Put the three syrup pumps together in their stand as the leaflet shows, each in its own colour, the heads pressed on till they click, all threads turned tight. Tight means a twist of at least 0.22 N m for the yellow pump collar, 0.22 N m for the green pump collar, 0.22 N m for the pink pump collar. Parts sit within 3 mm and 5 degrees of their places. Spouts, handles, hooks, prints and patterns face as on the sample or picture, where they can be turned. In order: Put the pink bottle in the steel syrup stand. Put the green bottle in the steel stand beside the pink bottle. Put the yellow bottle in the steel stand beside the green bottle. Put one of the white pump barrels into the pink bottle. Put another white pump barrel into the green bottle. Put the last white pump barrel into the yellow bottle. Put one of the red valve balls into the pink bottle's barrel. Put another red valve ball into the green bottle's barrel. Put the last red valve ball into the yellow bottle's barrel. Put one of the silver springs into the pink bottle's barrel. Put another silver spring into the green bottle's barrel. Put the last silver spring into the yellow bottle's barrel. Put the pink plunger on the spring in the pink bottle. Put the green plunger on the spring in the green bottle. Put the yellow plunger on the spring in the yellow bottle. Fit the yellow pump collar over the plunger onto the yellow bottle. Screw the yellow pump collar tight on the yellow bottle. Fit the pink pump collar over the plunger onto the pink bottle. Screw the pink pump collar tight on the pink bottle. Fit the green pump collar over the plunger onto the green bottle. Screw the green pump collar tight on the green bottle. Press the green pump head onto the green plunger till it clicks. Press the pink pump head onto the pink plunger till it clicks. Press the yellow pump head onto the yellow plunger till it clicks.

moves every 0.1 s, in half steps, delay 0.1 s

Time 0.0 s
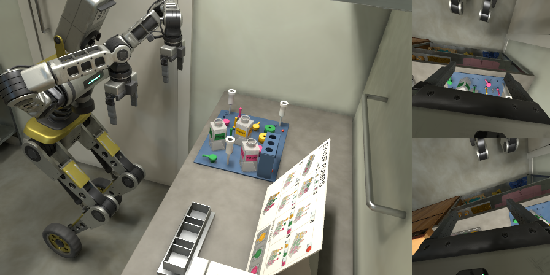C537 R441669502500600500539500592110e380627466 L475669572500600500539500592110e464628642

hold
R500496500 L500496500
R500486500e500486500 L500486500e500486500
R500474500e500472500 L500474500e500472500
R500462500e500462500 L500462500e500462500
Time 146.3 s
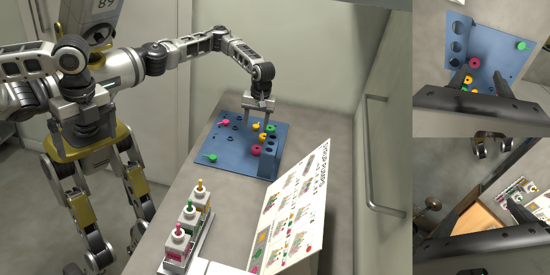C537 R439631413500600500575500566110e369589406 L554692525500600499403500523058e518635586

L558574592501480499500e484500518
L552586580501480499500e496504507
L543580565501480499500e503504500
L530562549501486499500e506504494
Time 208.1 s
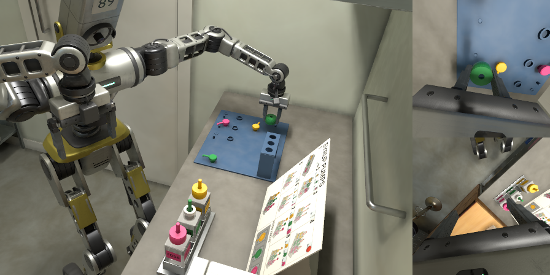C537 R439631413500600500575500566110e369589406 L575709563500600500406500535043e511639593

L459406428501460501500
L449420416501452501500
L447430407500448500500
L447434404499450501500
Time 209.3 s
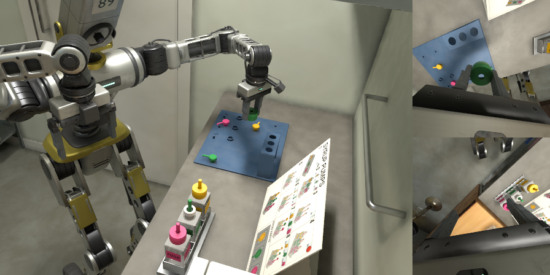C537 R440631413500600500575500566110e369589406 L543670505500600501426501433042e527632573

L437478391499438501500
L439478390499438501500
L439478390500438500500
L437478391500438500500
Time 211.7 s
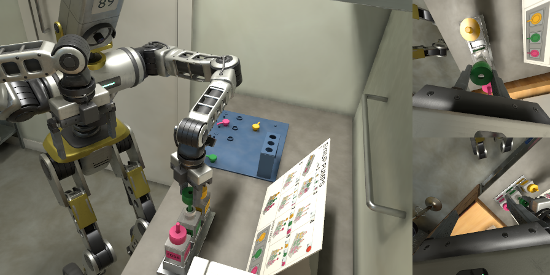C537 R439631413500600500575500566110e369589406 L497684424500600500567500426042e520623492

L500540500
L500536500
L500534500
L499530499500508500500
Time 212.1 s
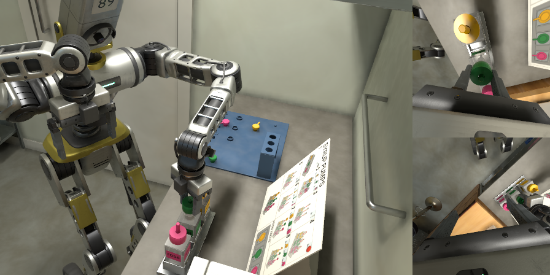C537 R439631413500600500575500566110e369589406 L497692424500600500567500425042e520627492

L499518499500544500500
L500506500500584500500
L501504501500604500500
L501504501500608500500
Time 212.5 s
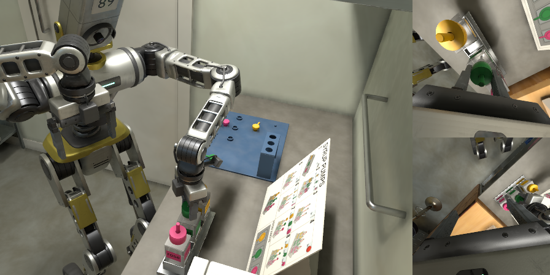C537 R439631413500600500575500566110e369589406 L497695424500600500531500405042e520630491

L500504500500608500500
L500504500500608500500
L500504500500608500500
L500504500500608500500
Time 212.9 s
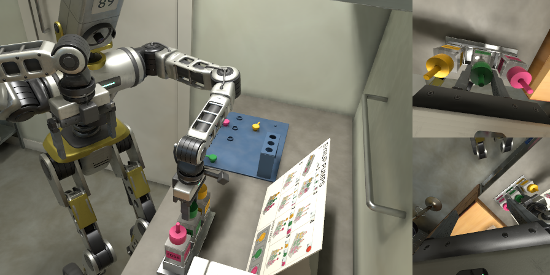C537 R439631413500600500575500566110e369589406 L497696424500600500454500411042e520631491

L500504500500608500500
L500504500500608500500e500498500
L500504500500608500500
L500504500500608500500
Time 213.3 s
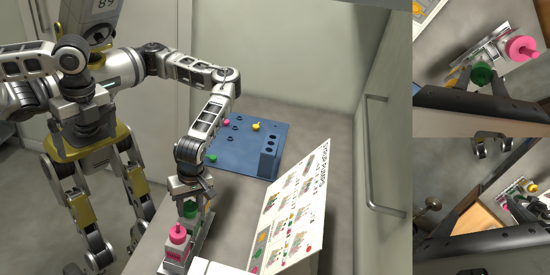C537 R439631413500600500575500566110e369589406 L497696424501600500404501470042e520632491

L500504500501608501500
L500504500501608501500
L500504500500610500500
L500504500500610500500
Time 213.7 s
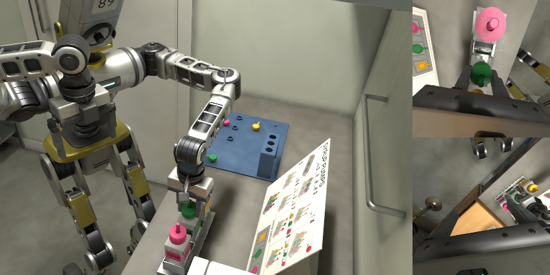C537 R439631413500600500575500566110e369589406 L497696424500600500412500547042e520632491

L500504500500608500500
L500504500500608500500
L500504500500608500500
L500504500500608500500
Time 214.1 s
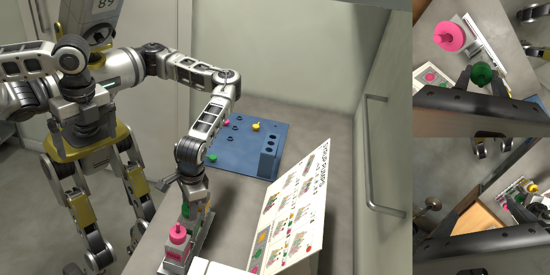C537 R439631413500600500575500566110e369589406 L497696424500600499473501596042e521634492

L499504501501608499500
L499504501501608499500
L500504500500610500500
L501504501500610500500
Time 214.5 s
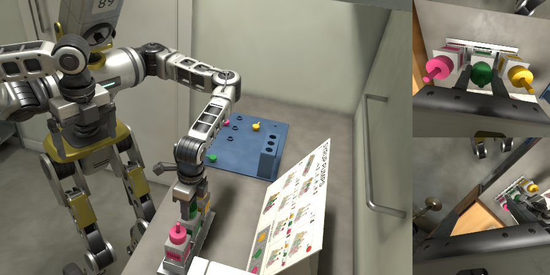C537 R439631413500600500575500566110e369589406 L497696424500600499549500587042e521634492

L501504501500608500500
L500504500501608499500
L500504500501608499500
L501504501500600500500
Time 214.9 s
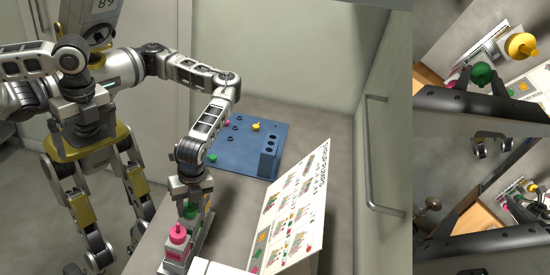C537 R439631413500600500575500566110e369589406 L497696424500600500597500525042e521635492

L501504501500564500500
hold
hold
L501504501500502500500
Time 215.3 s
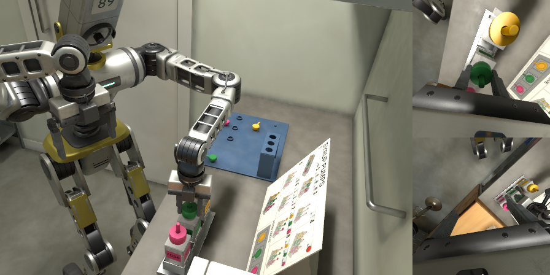C537 R439631413500600500575500566110e369589406 L497696424500600500599500488042e521636492

hold
hold
L500502500501456499510e497494497
L500502500501412499500
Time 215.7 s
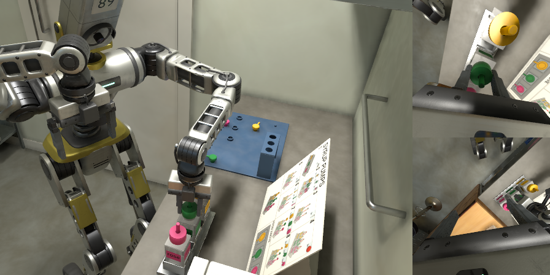C537 R439631413500600500575500566110e369589406 L497696424500600500600500490042e521636492

L500500500500396500500
L500498500500396500500
L500498500500396500500
L500498500500396500500
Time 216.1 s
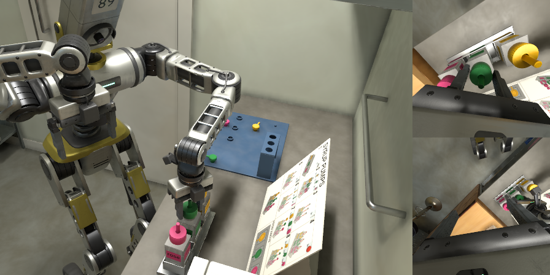C537 R439631413500600500575500566110e369589406 L497696424500600500579500562052e521635492

L500498500499394499500
L500500500499394499500e499488499
L500500500500396500500
L500500500500396500500
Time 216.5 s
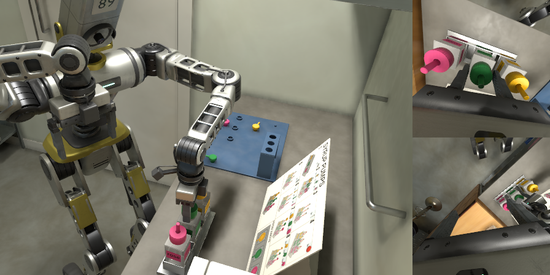C537 R439631413500600500575500566110e369589406 L497696424501600500512500599052e520634492

L500500500500396500500
L500500500499396501500
L500500500499394501500
L500500500500394500500
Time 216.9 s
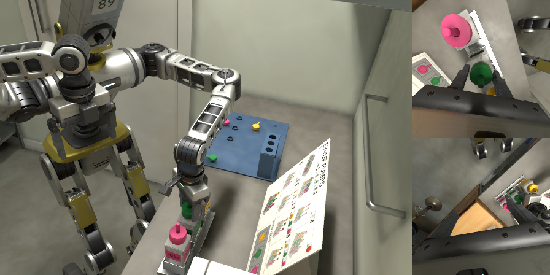C537 R439631413500600500575500566110e369589406 L497696424500600500439500580052e520633491

L500500500500396500500
L500500500500396500500
L500500500500396500500
L500500500500396500500
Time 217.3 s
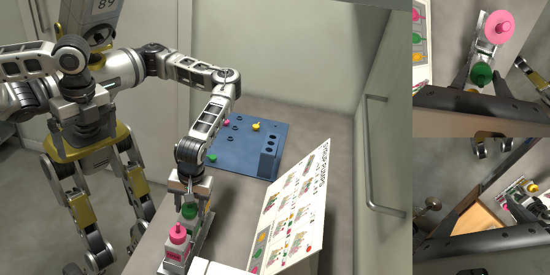C537 R439631413500600500575500566110e369589406 L497696424500600500401500514052e520633492

L500500500500396500500
L500500500500394500500
L500500500500394500500
L499500501500396500500
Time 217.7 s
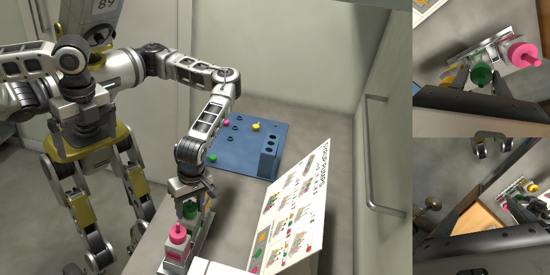C537 R439631413500600500575500566110e369589406 L497696424500600500420500440052e520632492

L499500501500396500500e499490499
L500500500500402500500
L501500499500438500500
L500502500500484500486
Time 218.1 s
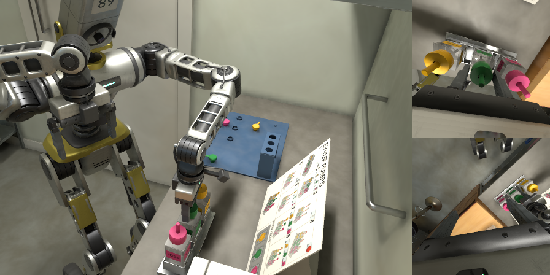C537 R439631413500600500575500566110e369589406 L497696424500600500479500402052e520630491

L500500500500540500500
L500500500500584500500
L500500500500604500500
L500500500500606500494
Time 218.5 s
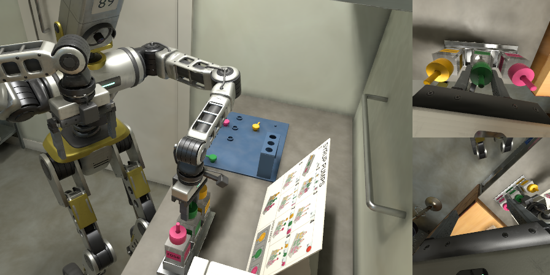C537 R439631413500600500575500566110e369589406 L497696424500600500445500416042e520631491

L500500500500606500500
L500500500500606500500
L500500500500606500500
L500500500500606500500
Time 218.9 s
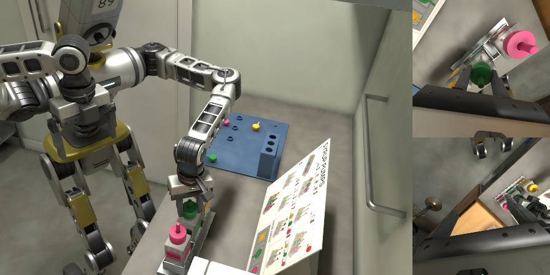C537 R439631413500600500575500566110e369589406 L497696424500600500402500480042e520632491

L500500500500606500500
L500500500500606500500
L500500500500608500500
L500500500500608500500
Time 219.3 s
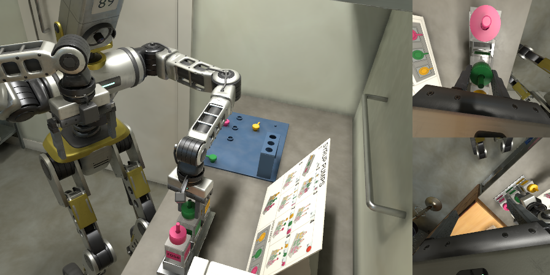C537 R439631413500600500575500566110e369589406 L497696424500600500417500555042e520634492

L500500500500606500500
L500500500500606500500
L500500500500606500500e499494499
L500500500500606500500
